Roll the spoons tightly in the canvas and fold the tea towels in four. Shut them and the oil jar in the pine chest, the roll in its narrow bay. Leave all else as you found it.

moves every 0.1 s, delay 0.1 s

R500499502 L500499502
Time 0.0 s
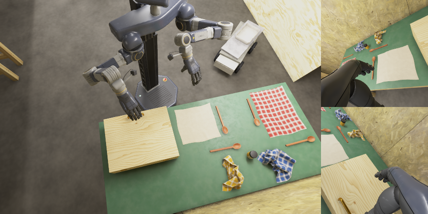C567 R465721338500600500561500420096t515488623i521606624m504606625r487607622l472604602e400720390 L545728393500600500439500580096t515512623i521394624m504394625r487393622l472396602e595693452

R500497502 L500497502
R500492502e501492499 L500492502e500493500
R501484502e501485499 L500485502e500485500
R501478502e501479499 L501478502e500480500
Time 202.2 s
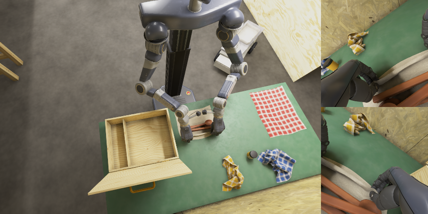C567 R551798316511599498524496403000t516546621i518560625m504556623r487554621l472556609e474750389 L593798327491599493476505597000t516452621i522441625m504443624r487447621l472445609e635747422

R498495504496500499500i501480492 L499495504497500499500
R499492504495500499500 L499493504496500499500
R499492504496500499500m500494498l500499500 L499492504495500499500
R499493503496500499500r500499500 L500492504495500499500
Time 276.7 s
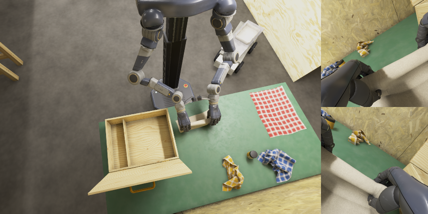C567 R549792333519596478523474406015t516535623i521565625m504566625r488568621l473565610e461742403 L588792343492596472476526594017t516467623i521435625m504436624r487438622l472436609e626749450

R500496501494500499500l500498500 L500496501493500499500i500507498e497503507
R500496501494500499500t500505499i499495499m500499500r500499500 L500496500493500498500t501491498r500501500e495505508
R500496500494500498500t499499501i499497500m500501501r500501500l500499500 L500496500494500498500t500495499i499505499l500501500e493506508
R500496500494500498500t499496501i500498500 L500496500494500498500t500498500i499503500r500502500e493506509
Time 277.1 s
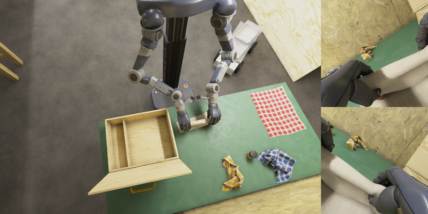C567 R549791333522592468522463410011t516538623i521563625m504564624r488567621l472563610e461746409 L588790342495592462477536590012t516464623i521437624m504438624r487440622l472438609e624752454

R499496500493500499500t499497501r500501500l500498500e500504508 L500496501493500499500t500499500i500502500l500502500
R500496501493500499500t499500500e501505509 L501496501493500499500t499500500i500502500
R500496501494500498500t500501500r500501500 L500495501493500498500m500500501r500501500
R500497501494500498500t500501500 L500496501494500498500t500501500i500501500
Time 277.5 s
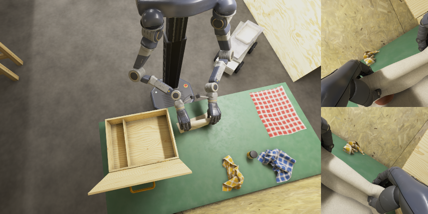C567 R549789332524589460521455413014t515534624i521562625m504565625r488568621l472562610e461747412 L588789341497589454478544587013t515466623i521438625m504438624r487441622l472440609e621754458

R499496500493500499500t500499500 L500496500494500498500l500501500
R500496500493500499500 L501496500493500499500r500501500
R500496500494500498500r500501500 L500496501493500499500
R500496501494500498500 L500497501494500498500
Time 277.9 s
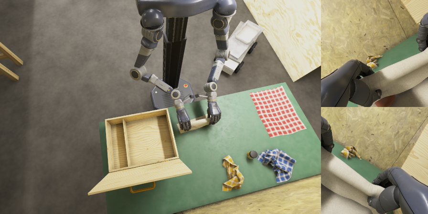C567 R549788331526584452520447418015t515533624i521562625m504565625r488569621l472561610e463751418 L588787341499584445479553582015t515467624i521438625m504438625r487442622l472440609e616756462

R500497502495500499500i500501500 L500498501495500499500t500500501
R500498501497500499500 L500498501497500500500
Rr500501500
Rt500499500 Lr500501500l501501500
